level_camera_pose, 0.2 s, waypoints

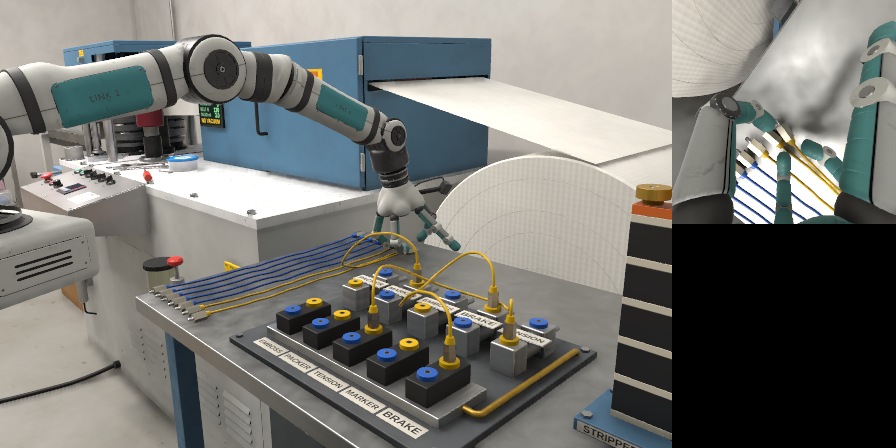R 150 370 1185, 22 97 12, -86 25 -44, 41, tips 0 -29 132, 113 -37 129, 17 23 132, -17 23 132, -113 -37 129. Base. Camera 1189, -1 26 97, 100 3 0
R537592546522597512414525456041t500500500i500500500m500500500r500500500l500500500 B500500500

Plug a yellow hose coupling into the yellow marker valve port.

R538595546523597512414526456038t500504500m498497500l500500501 B500499500
